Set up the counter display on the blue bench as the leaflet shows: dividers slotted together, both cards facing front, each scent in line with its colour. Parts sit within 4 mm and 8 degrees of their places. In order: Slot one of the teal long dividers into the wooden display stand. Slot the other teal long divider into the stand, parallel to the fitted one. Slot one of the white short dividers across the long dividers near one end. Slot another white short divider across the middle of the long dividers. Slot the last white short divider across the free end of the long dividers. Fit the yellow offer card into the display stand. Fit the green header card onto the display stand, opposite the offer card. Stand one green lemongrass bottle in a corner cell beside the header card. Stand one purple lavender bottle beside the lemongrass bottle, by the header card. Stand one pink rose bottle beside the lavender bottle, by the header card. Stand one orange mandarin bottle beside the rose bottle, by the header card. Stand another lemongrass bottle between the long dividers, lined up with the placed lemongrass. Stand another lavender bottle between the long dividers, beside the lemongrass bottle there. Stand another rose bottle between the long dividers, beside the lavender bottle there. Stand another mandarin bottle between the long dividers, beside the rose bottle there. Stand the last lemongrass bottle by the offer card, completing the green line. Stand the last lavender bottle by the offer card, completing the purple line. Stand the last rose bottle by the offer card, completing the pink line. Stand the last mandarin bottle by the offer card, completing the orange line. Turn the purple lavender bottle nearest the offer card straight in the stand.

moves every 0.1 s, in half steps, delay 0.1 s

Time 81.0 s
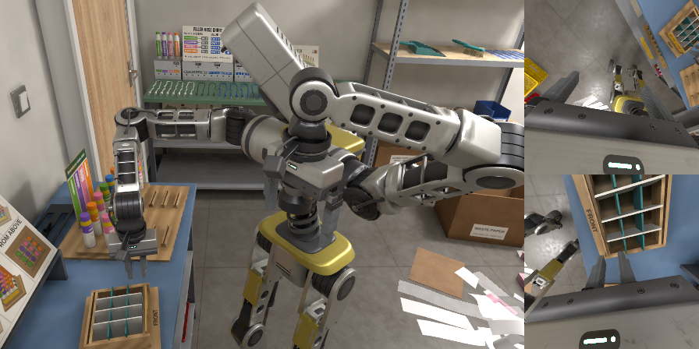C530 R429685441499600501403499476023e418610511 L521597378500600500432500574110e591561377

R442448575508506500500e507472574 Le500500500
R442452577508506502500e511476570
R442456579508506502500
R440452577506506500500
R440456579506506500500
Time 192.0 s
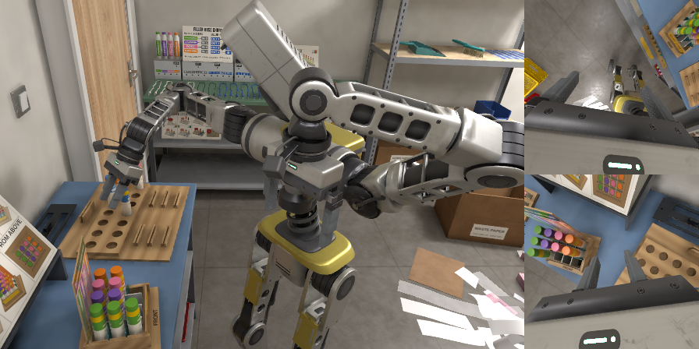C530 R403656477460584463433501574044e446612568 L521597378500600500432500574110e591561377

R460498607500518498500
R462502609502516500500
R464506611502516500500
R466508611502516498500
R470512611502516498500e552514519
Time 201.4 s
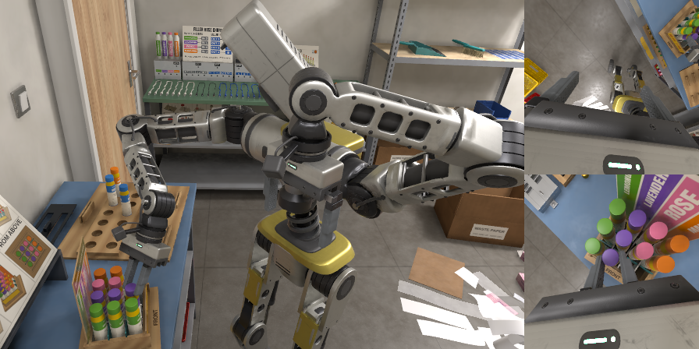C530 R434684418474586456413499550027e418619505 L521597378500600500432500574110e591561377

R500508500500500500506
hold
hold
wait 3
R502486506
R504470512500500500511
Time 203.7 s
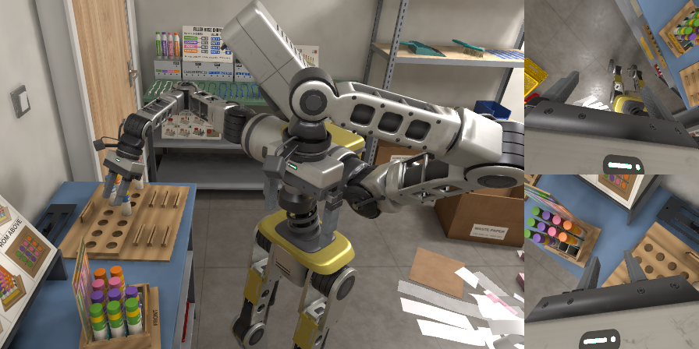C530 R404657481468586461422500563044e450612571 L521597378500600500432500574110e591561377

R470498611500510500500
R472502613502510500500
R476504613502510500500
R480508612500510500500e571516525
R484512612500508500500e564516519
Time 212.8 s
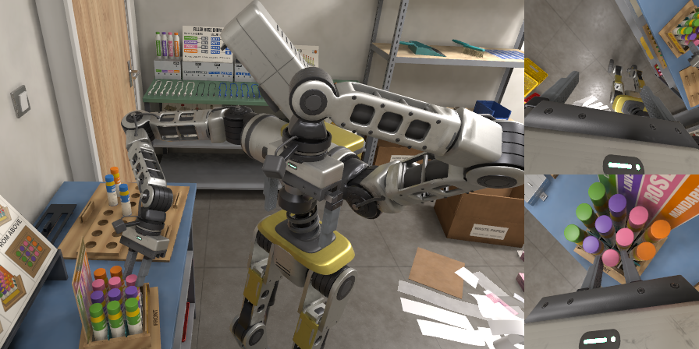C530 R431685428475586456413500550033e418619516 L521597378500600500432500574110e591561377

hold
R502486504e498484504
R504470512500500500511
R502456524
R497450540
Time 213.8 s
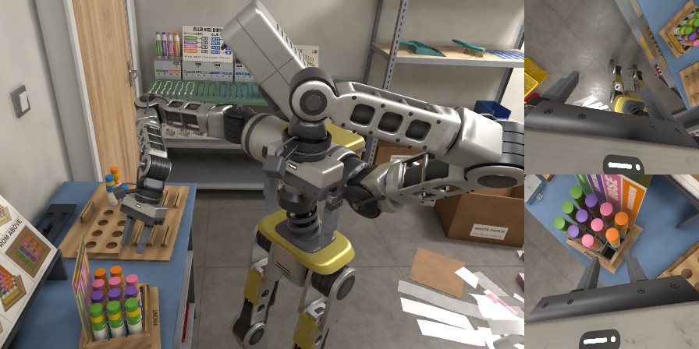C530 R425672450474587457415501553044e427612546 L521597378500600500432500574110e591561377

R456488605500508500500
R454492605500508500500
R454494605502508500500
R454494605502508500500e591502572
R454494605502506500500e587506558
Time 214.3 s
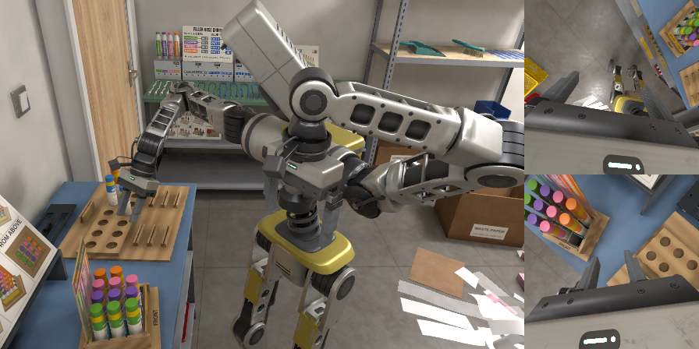C530 R414669478471587459419500558044e450611571 L521597378500600500432500574110e591561377

R454494605500506500500e583506548
R454496605500508500500e575502539
R456500605500508500500
R456498605502506502500
R454498605502506502500
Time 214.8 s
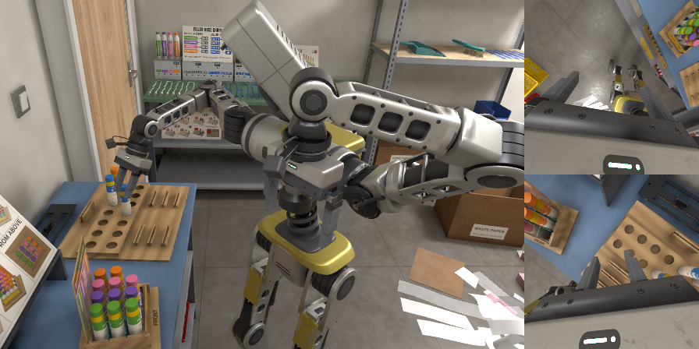C530 R402668506469587461423501563044e469611580 L521597378500600500432500574110e591561377

R454500605502506500500e532508509
R454502607500508500500e524514506
R454502605500508500500e514508504
R456502605502506500500e508508502
R456500605502506500500
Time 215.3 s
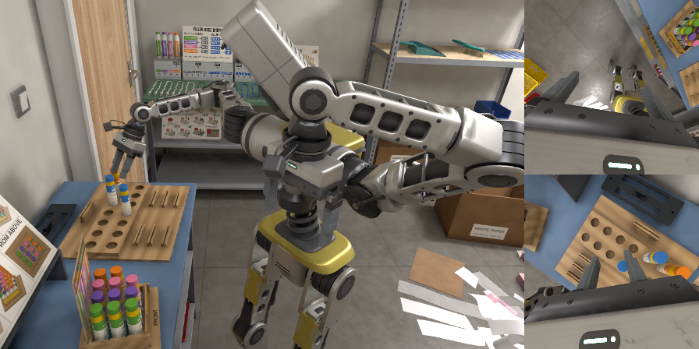C530 R390668534466587463427501568044e475613582 L521597378500600500432500574110e591561377

R454502605500506500500
R456506603500506500500
R460516591
R466528579
R477534550
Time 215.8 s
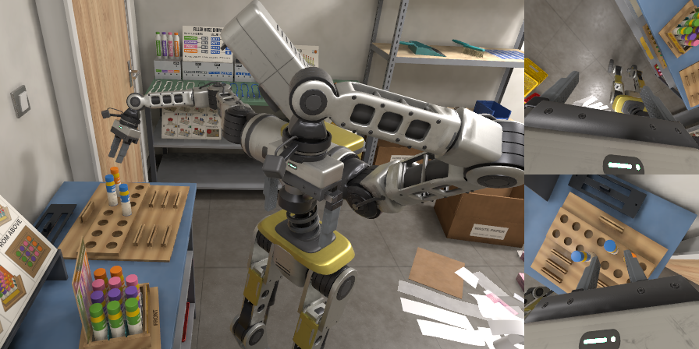C530 R379671560465587464430501571044e469616580 L521597378500600500432500574110e591561377

R490532524
R498518506
R500506502
hold
hold
R498510498
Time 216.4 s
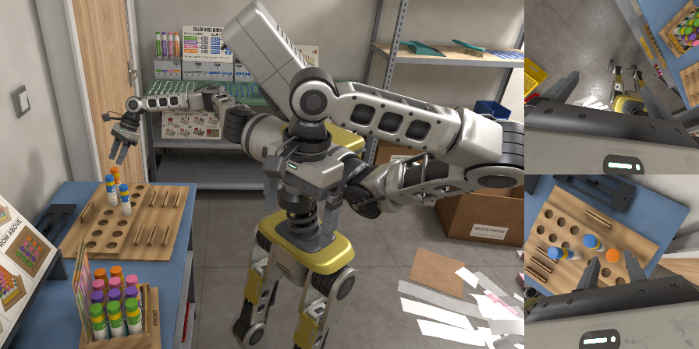C530 R377676565465587465430500571044e467617579 L521597378500600500432500574110e591561377

R498520496500500502500
R496532496
R496540496
R498538496
R498528498
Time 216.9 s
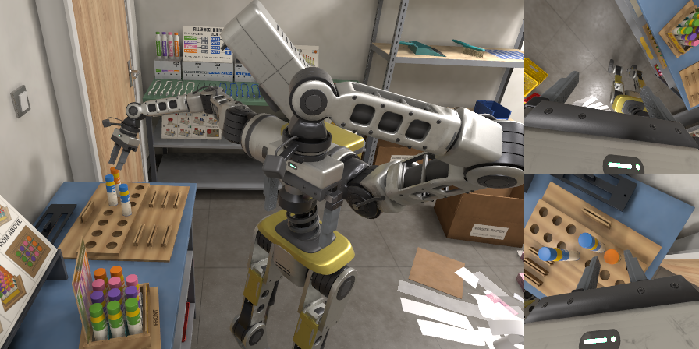C530 R376683564464586465430500571044e465618578 L521597378500600500432500574110e591561377

R498514500
R500504500
hold
R500500500502500500479
R500500500
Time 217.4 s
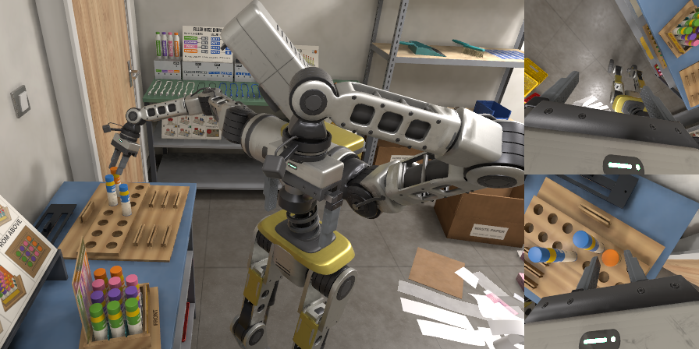C530 R376686564464587465430499571035e465619578 L521597378500600500432500574110e591561377

hold
hold
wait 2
R500486500
R500472500
R504460500
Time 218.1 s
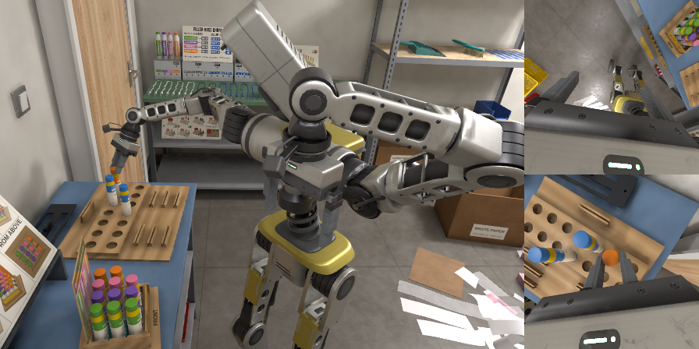C530 R376684564464587465430499571027e465618579 L521597378500600500432500574110e591561377

R512454500
R536460501e546498515
R562470501
R588474500498498500500
R602476496498496500500
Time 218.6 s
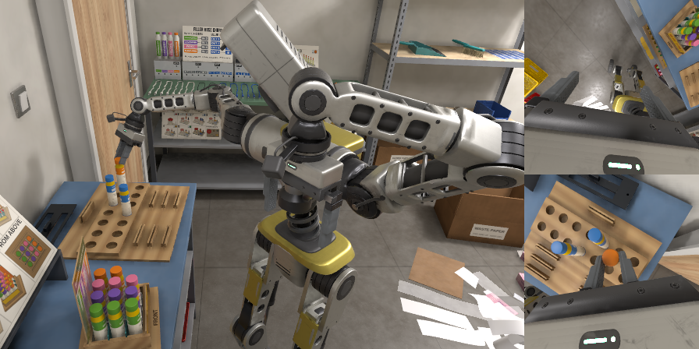C530 R385675564464587466430499571027e479616583 L521597378500600500432500574110e591561377

R598478478498494500500
R581478454500492500500
R553482427500492498500
R526488405500492498500
R504492392498492500500e478494500
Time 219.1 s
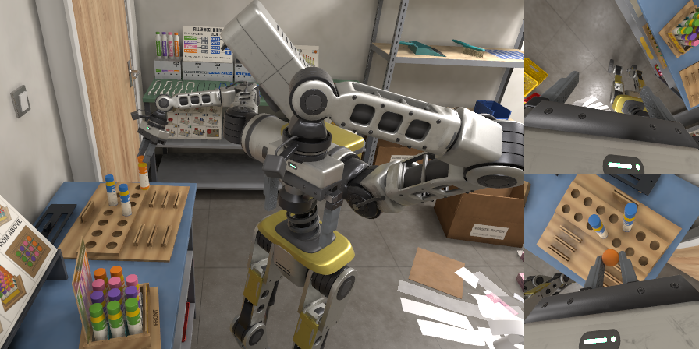C530 R406669553466587464426499567027e495612584 L521597378500600500432500574110e591561377

R492494388498492500500e454498499
R488494388498494500500e442494497
R490494388500494500500e436490495
R494494388500494500500e430492491
R498494388e424494486
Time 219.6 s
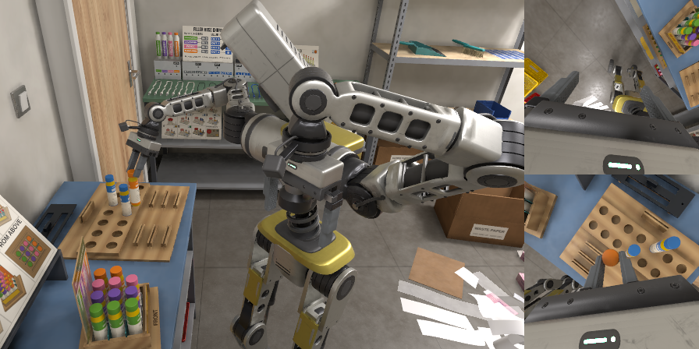C530 R404668524468587462422499562027e479610583 L521597378500600500432500574110e591561377

R502492388498496500500e422498480
R506492390500494500500e417500476
R512492390500494500500e415502468
R516492390500494500500
R526492391498492500500
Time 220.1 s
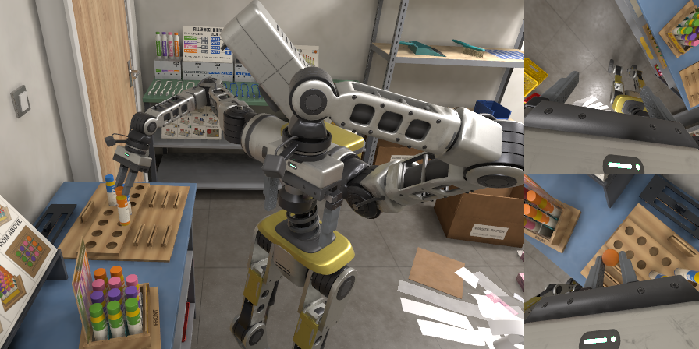C530 R405666494470587460419499559027e457610575 L521597378500600500432500574110e591561377

R534492393498492500500
R544492399500494500500
R552492403500494500500
R560492407498492500500
R566492411
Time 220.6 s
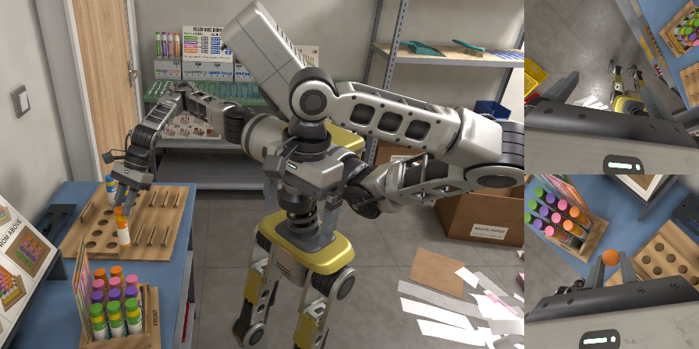C530 R416664466473587458415499553027e436611559 L521597378500600500432500574110e591561377

R564494413500496498500e432500405
R558500413500496500500e438500395
R540514417e448500399
R525528425e462510409 Le500502502
R507528446
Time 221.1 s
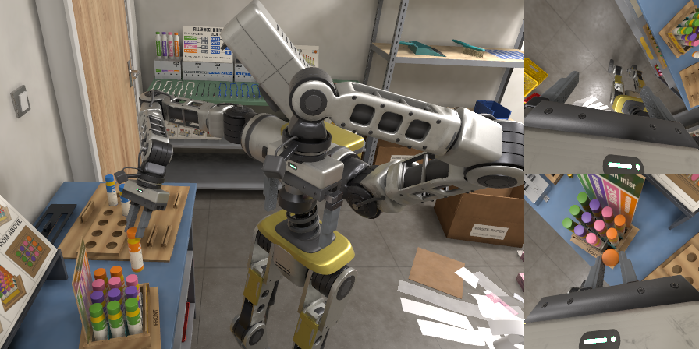C530 R430665443474587457414499550027e421612533 L521597378500600500432500574110e591561377

R499524468
R498514486
hold
hold
hold
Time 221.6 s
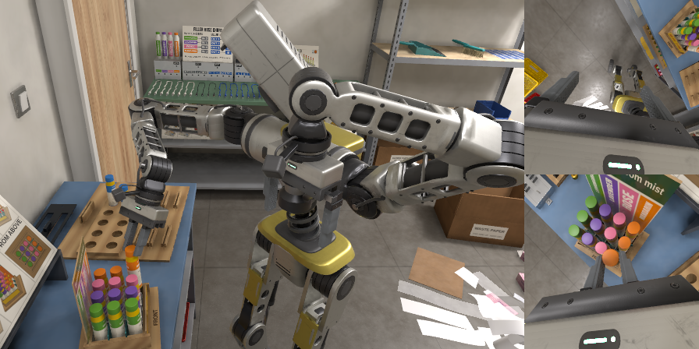C530 R430669437474586457414499550027e420614528 L521597378500600500432500574110e591561377

R496506500
R494514500
R494526500
R498534500
R500540500
R500540500
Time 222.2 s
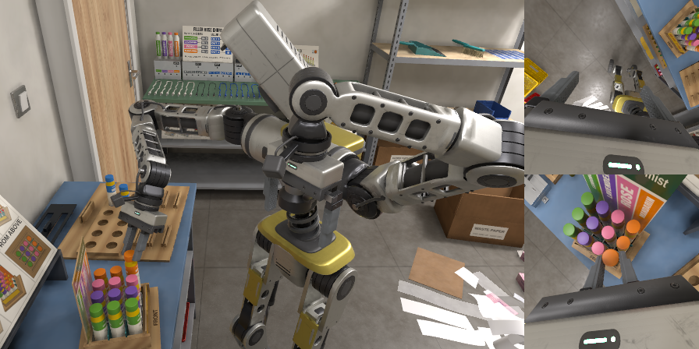C530 R429675437474586457413499550027e420617528 L521597378500600500432500574110e591561377

R500538500
R500534500
R500526500
R500516502502500500510
R500508500502500500506
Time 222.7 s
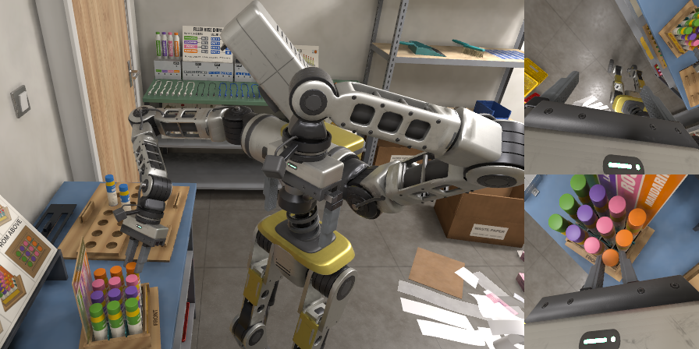C530 R429684437474587457413499550027e420620527 L521597378500600500432500574110e591561377

hold
hold
hold
hold
hold
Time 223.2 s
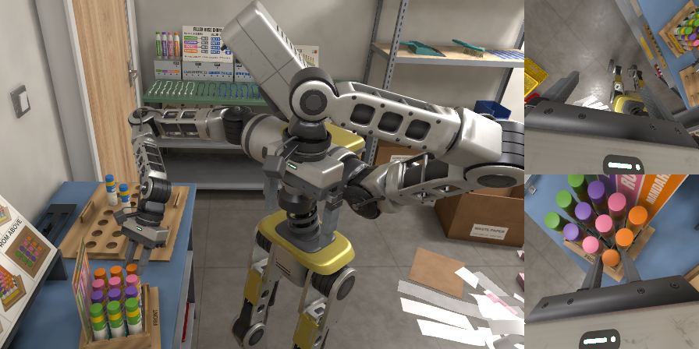C530 R429685437474587458413499550033e420620527 L521597378500600500432500574110e591561377

R502488504
R504474510
R506456516
R508444524e505468528
R505436540506500496500
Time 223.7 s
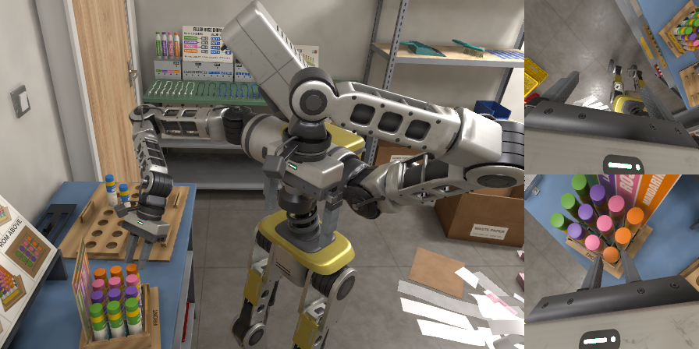C530 R430678440474587458413499550033e421616531 L521597378500600500432500574110e591561377

R497438558514500492540
R480452576520500488540
R464470587522502486540
R452484591522502486514
R446492591524502488500
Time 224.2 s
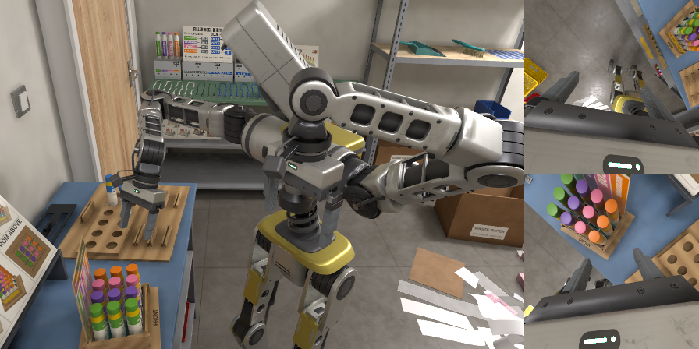C530 R425666458483594470414500551080e428610547 L521597378500600500432500574110e591561377

R444496591524500488500
R444496589522500486500
R446496585520502488500
R453498575518502492500
R465498555512500496500
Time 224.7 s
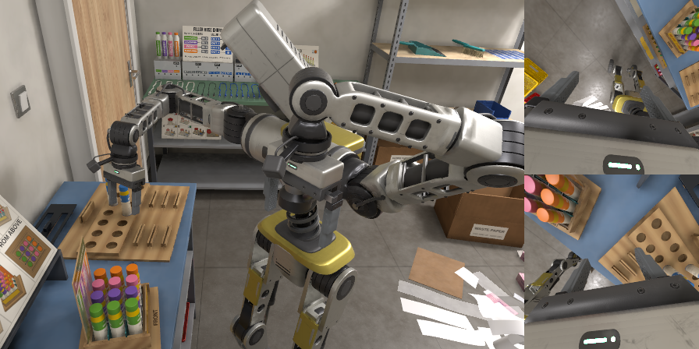C530 R411664481494599489414501552080e435610557 L521597378500600500432500574110e591561377

R479498534506500498500
R490498516
R496500504
hold
hold
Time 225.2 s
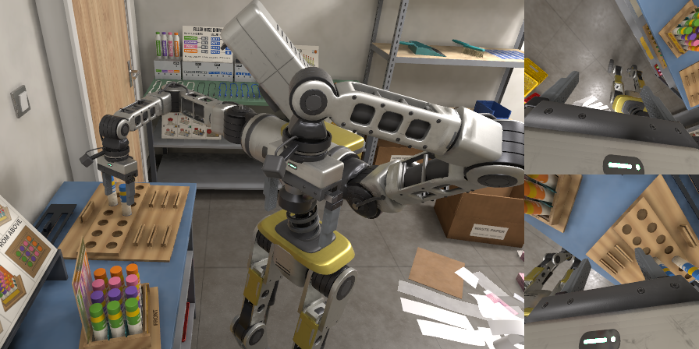C530 R407664488496600493414500552080e436610559 L521597378500600500432500574110e591561377

R506502488500498500500
R511504472500494500460
R519508452500484500460
R523510440502474500460
R525510437502466500487
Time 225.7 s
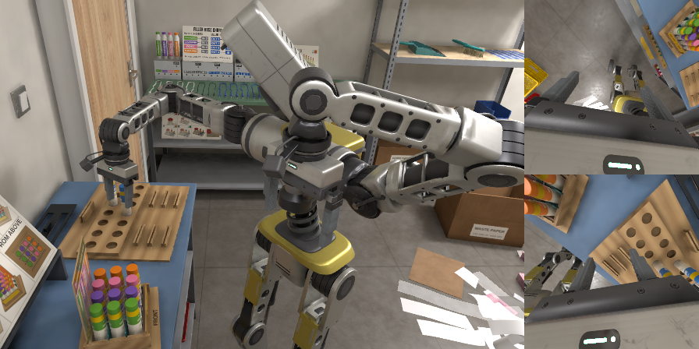C530 R410665480496600493410500544040e431610552 L521597378500600500432500574110e591561377

R523508442502464500500e469494451 Le498500500
R523506446502462502500e473492453
R521506446502462502500e475492450
R523508446502462500500e475500446
R521508446502462500500e477504448
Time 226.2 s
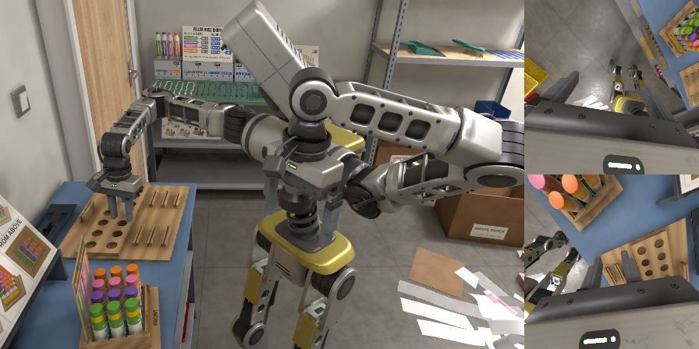C530 R416667465498600494401498512034e423609538 L521597378500600500432500574110e591561377

R521508448502462500500e481504446
R523508448502462500500e483500446
R523508446502462500500e485498444
R521508446500462500500
R521508446500462500500
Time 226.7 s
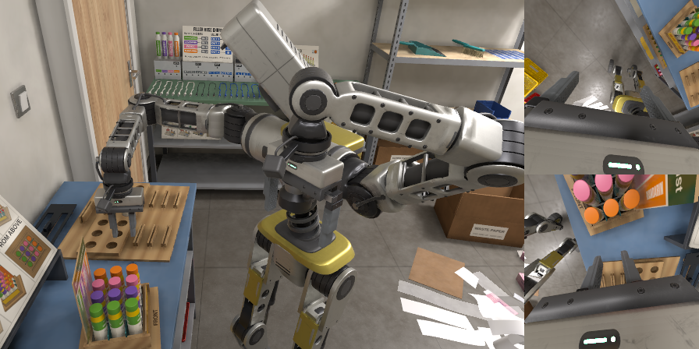C530 R422669451499600496403499477034e419609523 L521597378500600500432500574110e591561377

R523508446502462502500
R521508446502462502500
R521508446502462500500
R523510444502462500500
R525512439502462500500
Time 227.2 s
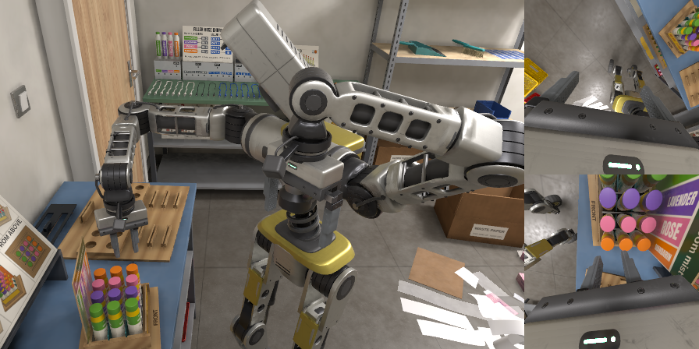C530 R427672436500600498417499444034e418611507 L521597378500600500432500574110e591560377

R523514442502464500500
R521516446500464502500e509504440
R517520452500462502500e511504444
R515522458502464500500e511504452
R509520470502474500500e509510466
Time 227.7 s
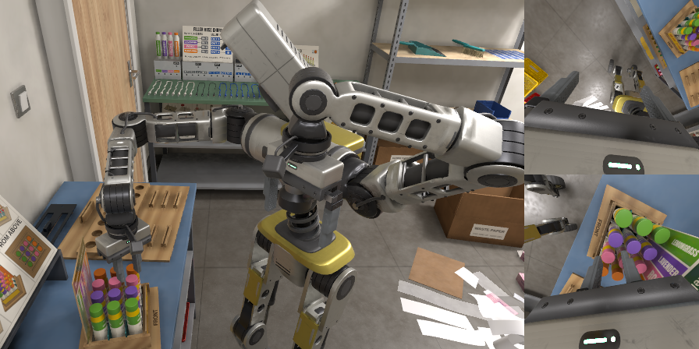C530 R433676422500600500441500419034e420612491 L521597378500600500432500574110e591560377

R506512482500484500500e506510482
R502506494e502502494
R500502498
hold
R500500500500500500500
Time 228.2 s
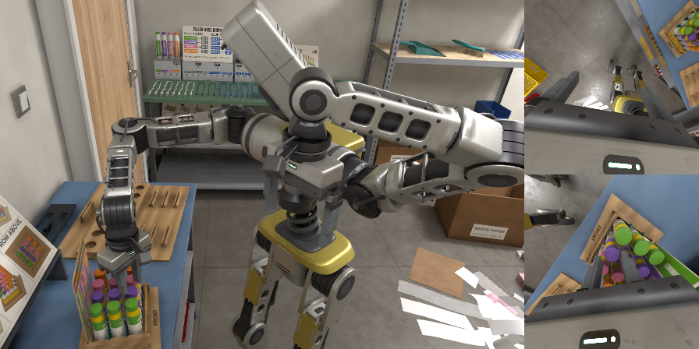C530 R434679418500600500450500414034e421613488 L521597378500600500432500574110e591561377

hold
R500506500
R500514500500498502500
R500520498
R500522498
R500520500
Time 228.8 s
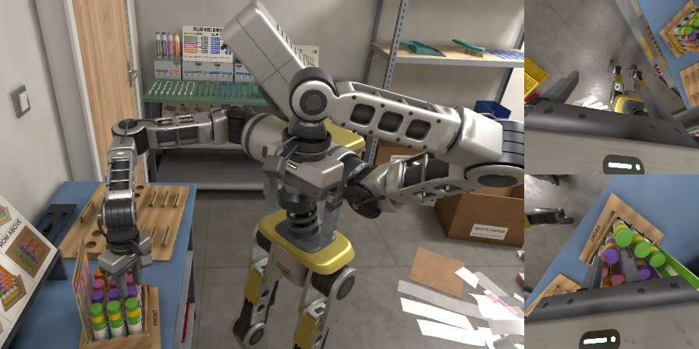C530 R434682418499600500451500413034e421615487 L521597378500600500432500574110e591561377

R500516500
R500510500
hold
hold
R500498500498500500489
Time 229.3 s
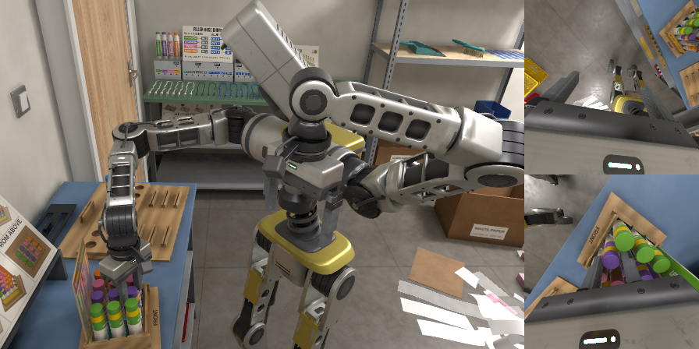C530 R434685418499600500451500413034e421616487 L521597378500600500432500574110e591561377

hold
hold
R500500500
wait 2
R500492500
R500486500502502500500
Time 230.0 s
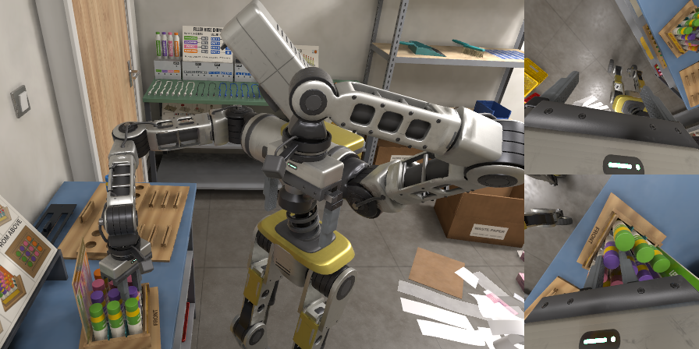C530 R434684418499600499451499413027e421616488 L521597378500600500432500574110e591561377

R500480500500508500500
R500482500500516500500
R500486500500526500500
R500492500500532500500
R500496500500534500500
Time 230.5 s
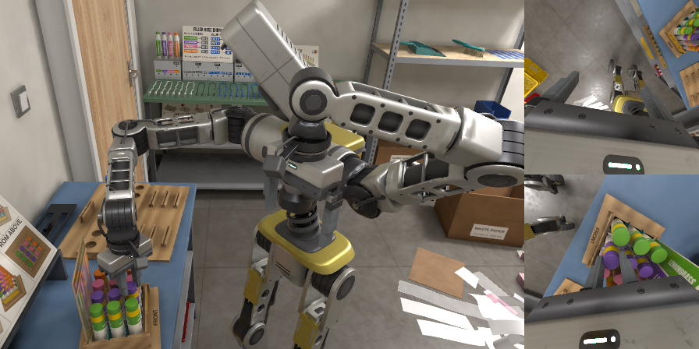C530 R434680418499600500436499423027e421615488 L521597378500600500432500574110e591561377

R500496500500534500500
R500496500500536500500
R500498500500536500500e500492498
R502500502500536498500
R502498502500534498500
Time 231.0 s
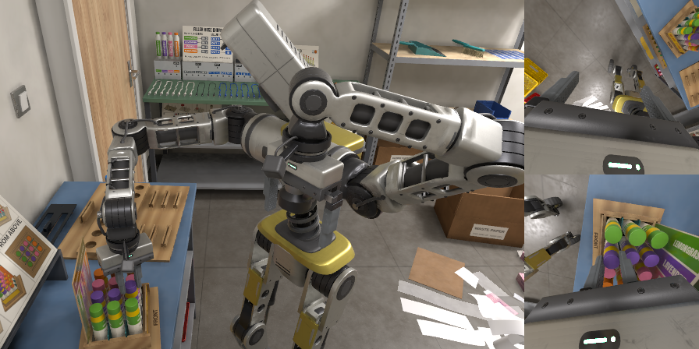C530 R434680418500600500415500448027e421614488 L521597378500600500432500574110e591561377

R500498500500534500500
R500500500500532500500
R500504500500524500500
R500508502500516500500
R500514500500508500500
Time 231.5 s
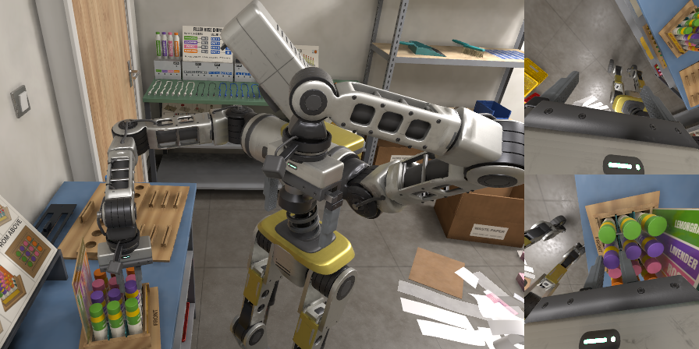C530 R434680418500600500404500471027e421615488 L521597378500600500432500574110e591561377

R502518500
R502518500
R500514500500500500510
R498508500500500500504
R500504500
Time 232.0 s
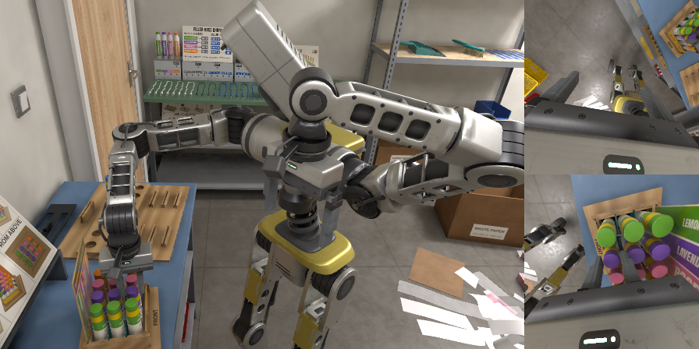C530 R434684418500600500404500472031e421617488 L521597378500600500432500574110e591561377

hold
hold
hold
R500488500
R500474500
R498460500
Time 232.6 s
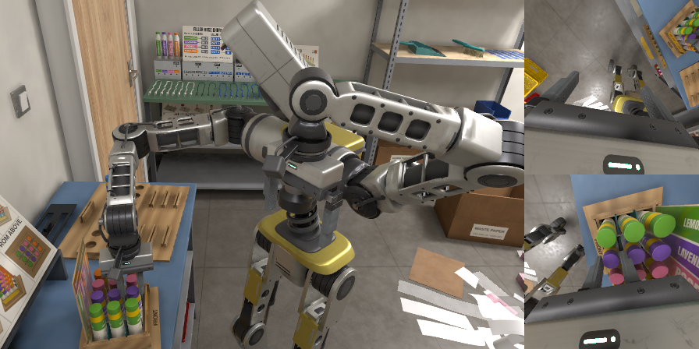C530 R434683418500600500404500472031e421616488 L521597378500600500432500574110e591561377

R498452504500500500540
R496446520500500500540
R493448540500500500540e489470540
R485462570500500500511e483476570
R480482596e488488594
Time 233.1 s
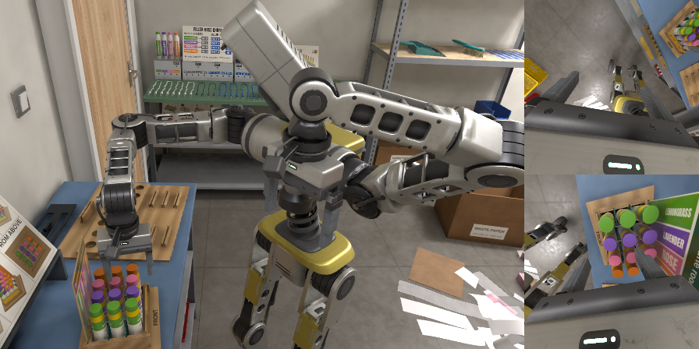C530 R433670424500600500404500472080e418610497 L521597378500600500432500574110e591560377

R478494610e492494610
R478496612
R478494610
R478496610
R478496610
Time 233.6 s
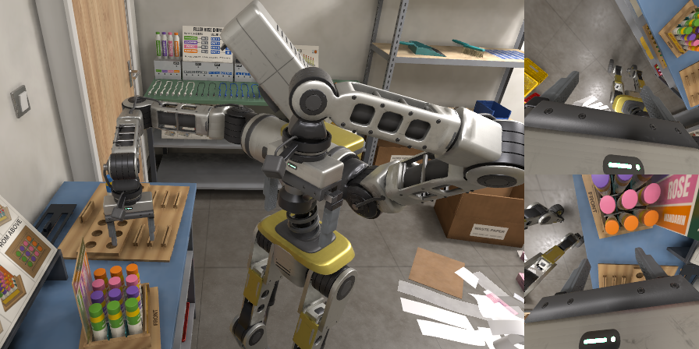C530 R427668453500600499404500472080e420609528 L521597378500600500432500574110e591561377

R478496610
R480496606
R482498598
R485498572
R489498546
